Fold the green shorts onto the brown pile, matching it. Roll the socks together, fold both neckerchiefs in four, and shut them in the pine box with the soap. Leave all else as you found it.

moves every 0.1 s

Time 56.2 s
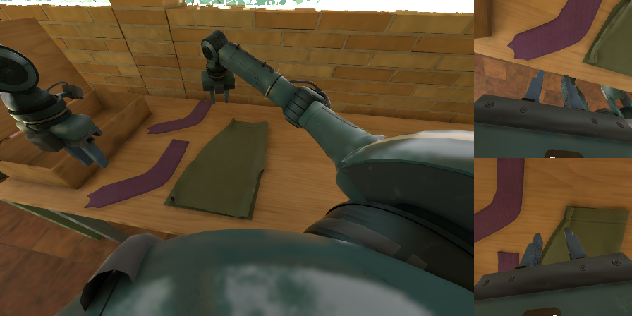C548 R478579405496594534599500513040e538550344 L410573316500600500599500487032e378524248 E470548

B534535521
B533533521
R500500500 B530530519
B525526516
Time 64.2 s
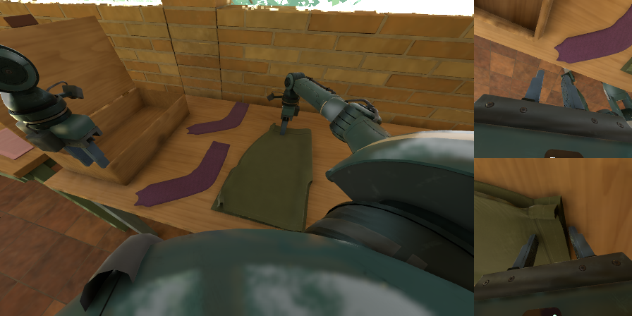C548 R549615404497599489527512596056e570557338 L410573316500600500599500487032e378524249 E470548

R500503499500500500495
R500503498500500500490e504498500
R499503496
R499502496499500500493
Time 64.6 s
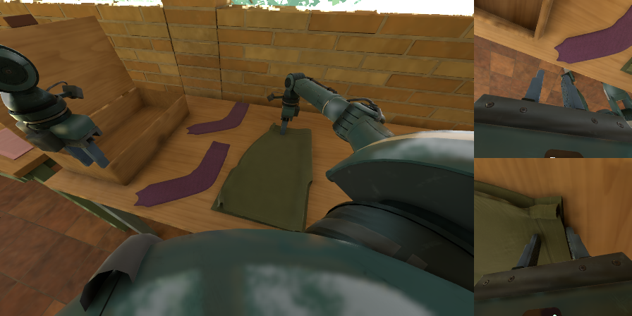C548 R549616403497599489527511596043e571557337 L410573316500600500599500487032e378524249 E470548

R499502495
R499502496499500500494
R499502496
R499502497500500500494
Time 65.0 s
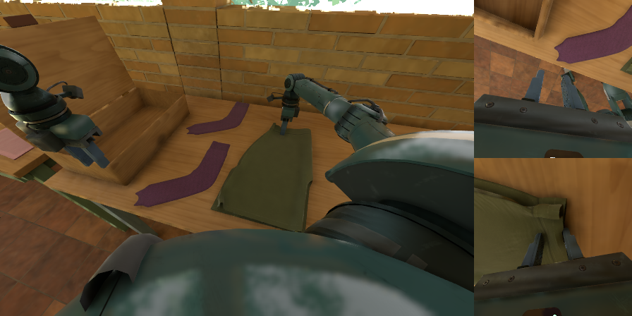C548 R548616402497599488527512595031e572557337 L410573316500600500599500487032e378524248 E470548

R499502497
R499503497500500500493
R499503496
R499503497500500500494
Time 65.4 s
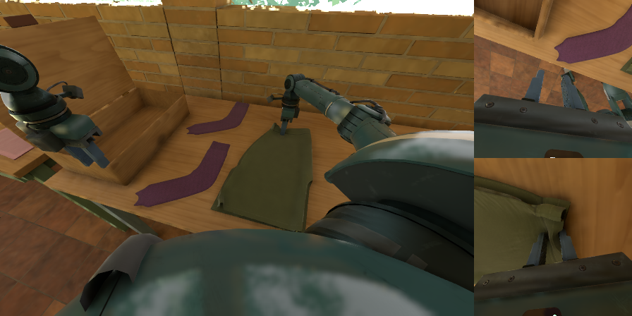C548 R548615400496599488527512595021e574557336 L410573316500600500599500487032e378524249 E470548

R499503497
R499503497500500500490
R499503496500500500490
R499504496500500500493
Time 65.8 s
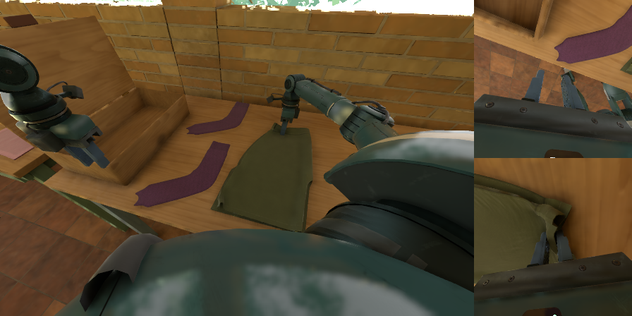C548 R548615399496599489527512595013e575557335 L410573316500600500599500487032e378524249 E470548

R499504497500500500493
R499504498499499500494
R499504499499499500494
R499505499500500500494
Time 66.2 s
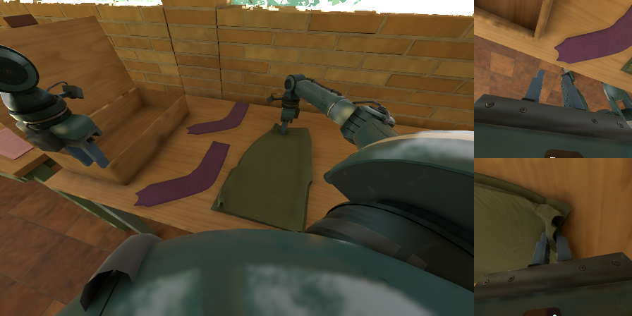C548 R547615399496599488527512596012e576557335 L410573316500600500599500487032e378524249 E470548

hold
hold
hold
R499501499500500499500
R499497498501500499500
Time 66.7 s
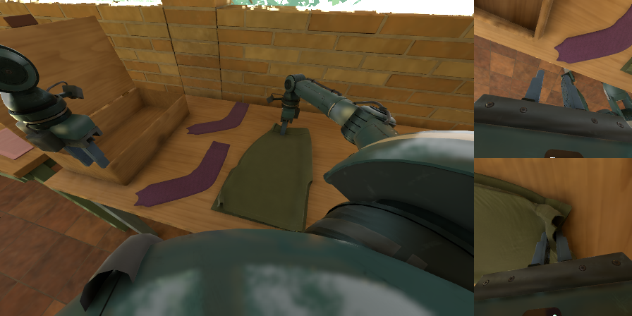C548 R547615399497599489527511596012e576557335 L410573316500600500599500487032e378524249 E470548

R499492497502500499500
R499486496503500499500
R499483496504500499500
R499482496504500499500
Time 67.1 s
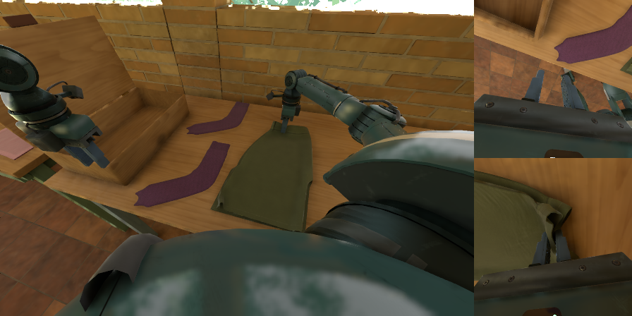C548 R547609397499600494527506596011e580556333 L410573316500600500599500487032e378524248 E470548

R499482497504500499500
R499482497504500499500
R499486498503500500500
R499490499502500500500
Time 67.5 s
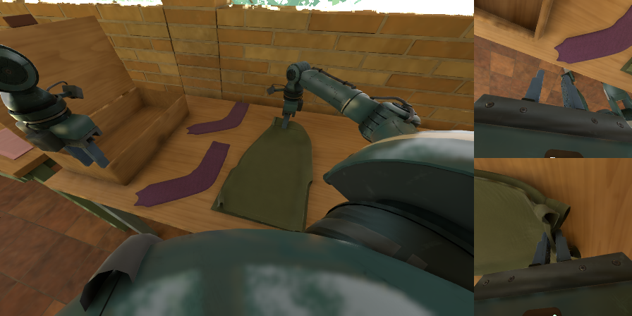C548 R547602396500600499527501596011e584553331 L410573316500600500599500487032e378524248 E470548

hold
hold
R500500500
hold
hold
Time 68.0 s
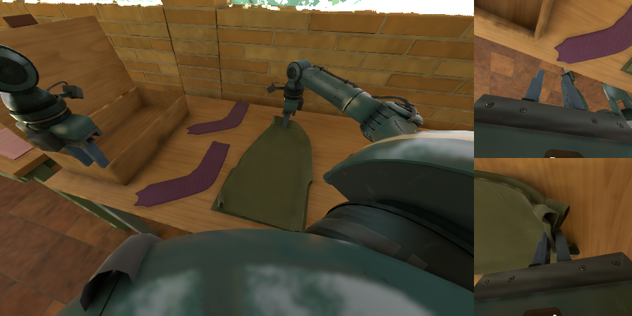C548 R546601396500600500527500596011e584553331 L410573316500600500599500487032e378524248 E470548

R500495498501500500500
R499490496502500499500
R499483494503500499500
R498477493504500499500
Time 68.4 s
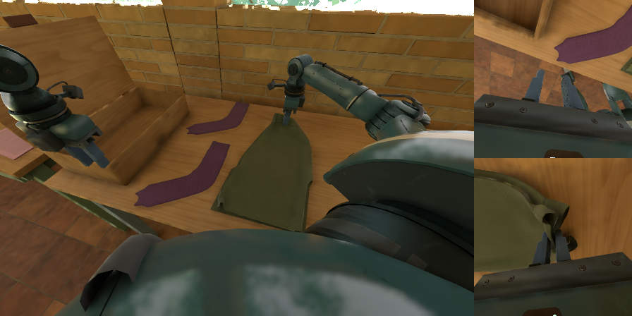C548 R546596394501600503527496596010e586552330 L410573316500600500599500487032e378524248 E470548

R497472492505500499500
R497469491505500498500
R497467490505500498500
R497466491506500499500
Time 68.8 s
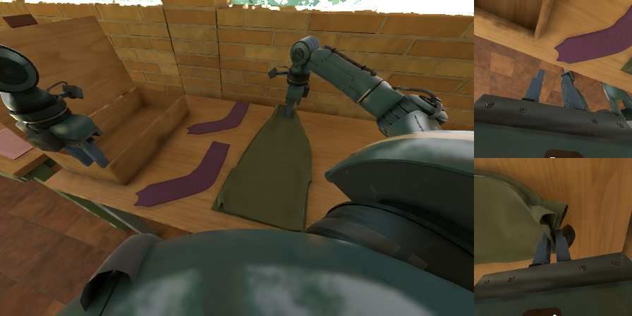C548 R545582390503599512527488596010e590548328 L410573316500600500599500487032e378524248 E470548

R497467492506500499500
R498467492506500498500
R498466492507500497495
R498466493507500498500
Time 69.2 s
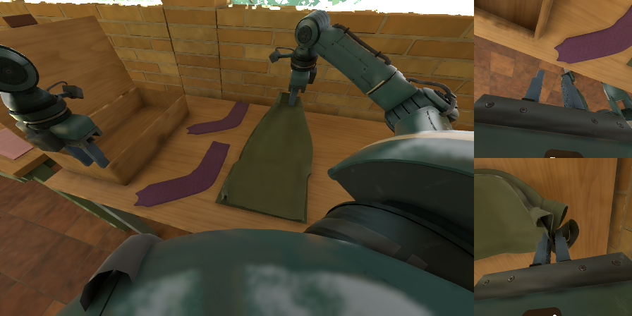C548 R544568387506597522526477594009e592544328 L410573316500600500599500487032e378524248 E470548

R498470494506500498500
R498474495506500498500
R498479497505500499500
R499485498503500499500e501494500
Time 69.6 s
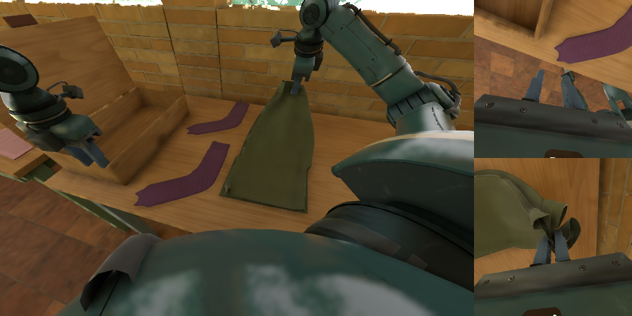C548 R543557385508595529526470592009e591542329 L410573316500600500599500487032e378524248 E470548

R500493499
hold
hold
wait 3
R500493500503500500500
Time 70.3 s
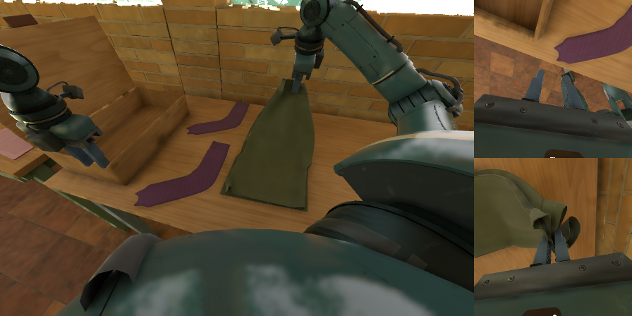C548 R543557384509595529526469592009e591541329 L410573316500600500599500487032e378524248 E470548

R500485500506500499500e502493499
R500474500509500497500e500489501
R500467500511500497500e500489501
R499464500512500497500e499487502
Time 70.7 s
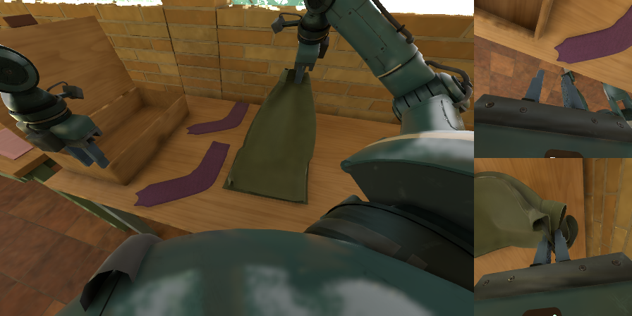C548 R543547384511591540524458587008e591537329 L410573316500600500599500487032e378524248 E470548

R500463500513500496500e500483500 Le500498499
R500463500513500496500e500481499
R501462500513500497500e501483498
R501462500512500497500e499482499
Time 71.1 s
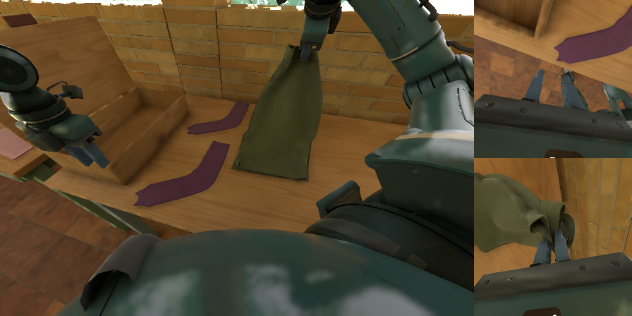C548 R543531384516581557522441578008e591530328 L410573316500600500599500487032e378524248 E470548

R501464500512500496500e500483498
R501471500510500497500e500486498
R501480500507500498500e500493499
R501490500504500499500e500496499
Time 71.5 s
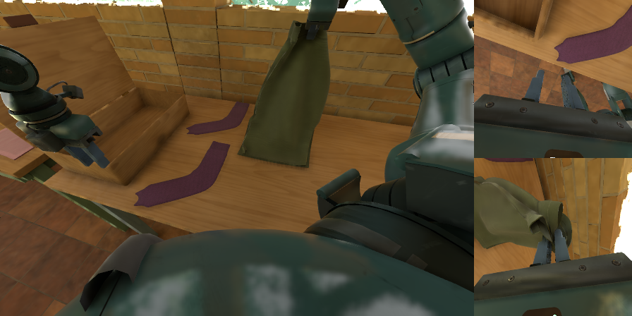C548 R544519384519572567519430569008e591524328 L410573316500600500599500487032e378524248 E470548

hold
hold
hold
hold
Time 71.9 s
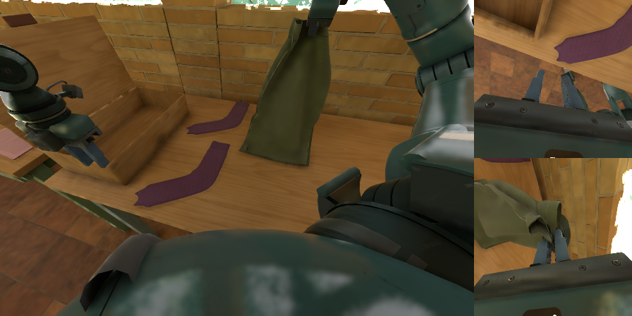C548 R544518384519571568519429568008e591523328 L410572316500600500599500487032e378524248 E470548

R500496499e500496500 L500497500e500499500
R500489499e500489500 L500490500e500492500
R500481500e499482501 L500481500e500483500
R500475500e498478501 L500475499e500477500
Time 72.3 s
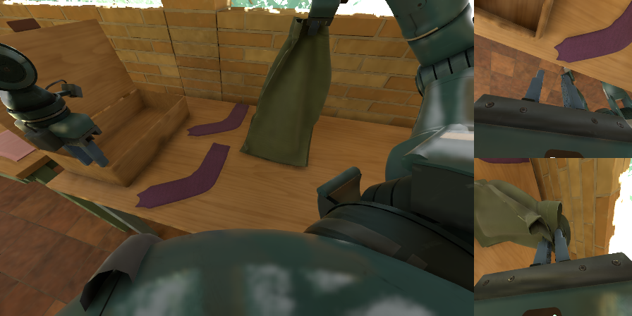C548 R544517384519571568519429568008e591523328 L410572316500600500599500487032e378524248 E470548

R500474500e498477501 L500475499e500478500
R499476500e499478501 L500478500e500479500
R499477500e499478500 L500479500e500478500
R500481500e500481500 L500482500e500481500
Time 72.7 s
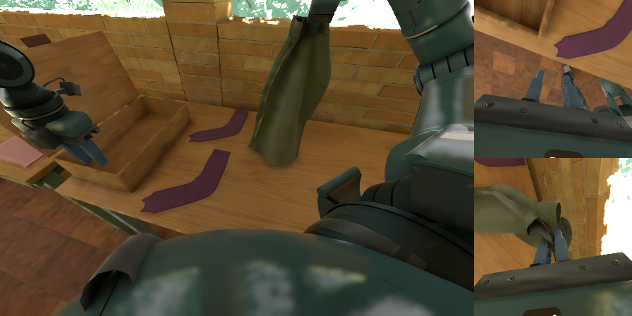C548 R544516384519571568519429568008e591523328 L410571316500600500599500487032e378523248 E470548

R500482499e501482500 L500482500e500482500
R500484499e502481499 L500484500e499482500
R500490500e503487498 L500491500e499487499
hold
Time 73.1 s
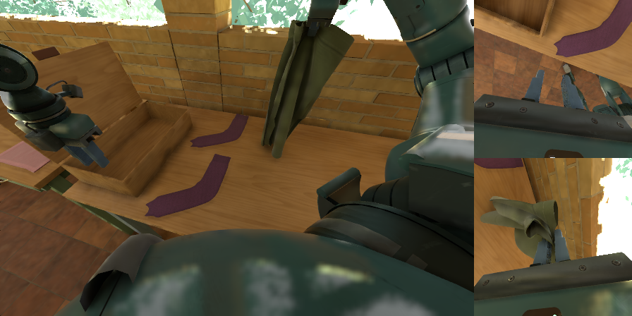C548 R544518384519571568519429568008e591524328 L410573316500600500599500487032e378525248 E470548

R500499500 L500500500
R500497499 L500497500
R500495499e500496500 L500496500e500497500
R500495499 L500496499e500496500
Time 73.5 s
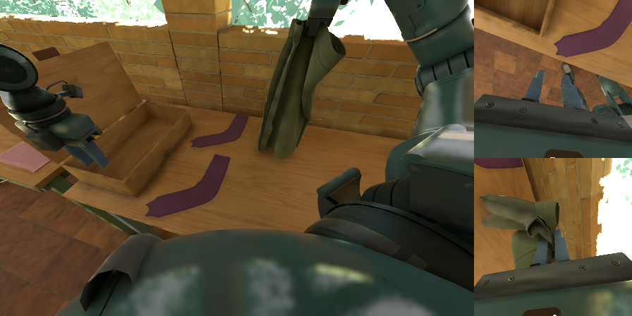C548 R544518384519571568519429568008e591524328 L410572316500600500599500487032e378524248 E470548

R500496500 L500496500e500496500
R500496500 L500496500e500496500
R500494500 L500495500e500495500
R500494500 L500496499e500495500
